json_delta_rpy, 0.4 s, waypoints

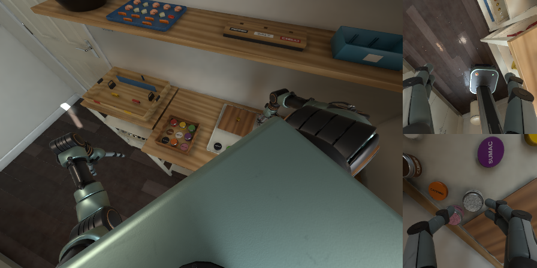R 277 -685 940, -2 -12 -99, 12 99 -13, 55, tips 0 -37 145, 12 35 147, -12 35 147. L 544 237 1009, 0 0 -100, 0 -100 0, 126, tips 0 75 145, 12 -74 147, -12 -74 147. Base. Camera 106 -40 1687, 39 -28 -88, -58 -82 0

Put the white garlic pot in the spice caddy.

{"right": {"position": {"x": 0.2, "y": 1.2, "z": -4.2}, "grip": 0.45, "thumb": {"thumb_x": 0.0, "thumb_y": -1.6, "thumb_z": 0.0}, "index": {"index_x": 0.0, "index_y": 2.1, "index_z": 0.0}, "middle": {"middle_x": 0.0, "middle_y": 1.6, "middle_z": 0.0}}, "left": {"position": {"x": -0.1, "y": 0.0, "z": -0.1}}, "base": {"forward": -0.1, "left": -0.1, "turn_left": 0.0}}
